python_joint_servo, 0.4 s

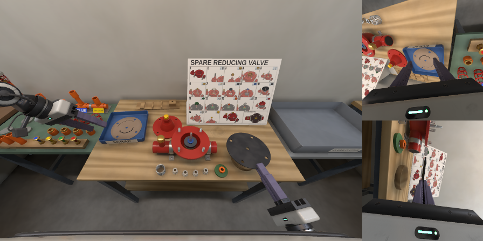R joints 30 78 -118 123 89 84 -134, 323 -299 104, 98 18 -4, 4 1 100, 2. L joints 85 81 -92 99 -74 59 15, 487 374 150, 31 -38 -87, 2 92 -39, 71. Torso joints 396. Base. Head 0 48. Camera 149 0 564, 67 0 -74, 0 -100 0
right.servo_j([0.515, 1.357, -2.066, 2.155, 1.560, 1.462, -2.343])
right.gripper.move(0.002)
left.servo_j([1.476, 1.413, -1.603, 1.726, -1.294, 1.033, 0.254])
left.gripper.move(0.071)
torso.move(0.396)
base.move(0.000, 0.000, 0.000)
head.move(0.001, 0.837)

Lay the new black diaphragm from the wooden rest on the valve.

right.servo_j([0.613, 1.632, -1.914, 2.181, 1.212, 1.046, -1.968])
right.gripper.move(0.000)
left.servo_j([1.543, 1.399, -1.614, 1.883, -1.428, 1.148, -0.228])
torso.move(0.399)
